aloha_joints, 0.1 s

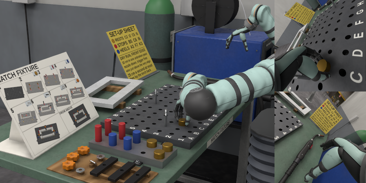R joints 19 59 31 122 113 -137 72, 407 -438 189, 0 0 -100, 100 -8 0, 81, tips 13 -10 103, 18 89 104, 3 90 105. L joints 52 70 -58 130 67 -65 59, 419 157 16, -1 0 -100, -80 61 0, 39, tips 13 -14 104, 18 -66 106, 3 -65 105. Torso joints 250. Base. Camera -166 1516 623, 48 -82 -32, -86 -50 0
[0.913, 1.213, -1.018, 2.268, 1.176, -1.137, 1.026, 0.49, 0.013, -0.014, 0.104, 0.018, -0.066, 0.106, 0.003, -0.065, 0.105, 0.336, 1.031, 0.539, 2.127, 1.964, -2.394, 1.263, 1.00, 0.013, -0.010, 0.103, 0.018, 0.089, 0.104, 0.003, 0.090, 0.105, 0.250, 0.000, 0.000, 0.000]

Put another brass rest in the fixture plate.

[0.913, 1.213, -1.018, 2.268, 1.176, -1.136, 1.026, 0.60, 0.013, -0.010, 0.104, 0.018, -0.069, 0.106, 0.003, -0.069, 0.105, 0.336, 1.032, 0.540, 2.127, 1.964, -2.394, 1.263, 1.00, 0.013, -0.010, 0.103, 0.018, 0.089, 0.104, 0.003, 0.090, 0.105, 0.250, 0.000, 0.000, 0.000]
